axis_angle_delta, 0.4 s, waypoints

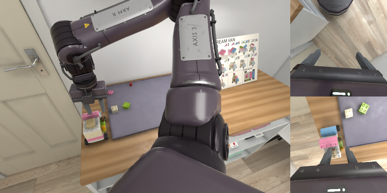R 419 -295 148, 0 0 -100, -79 -62 0, 41. L 504 91 140, 0 0 -100, 0 100 0, 110. Base. Head -63 43. Camera 93 -74 545, 33 -65 -68, -89 -45 0

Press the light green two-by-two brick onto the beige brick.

right position: -1.1 -12.2 -2.6; rotation: 0.00 0.02 -1.00 15.3; gripper: 4.4
left position: 0.0 -0.1 0.0; rotation: 0.64 0.77 -0.10 0.1
base: 0.0 0.0 0.0
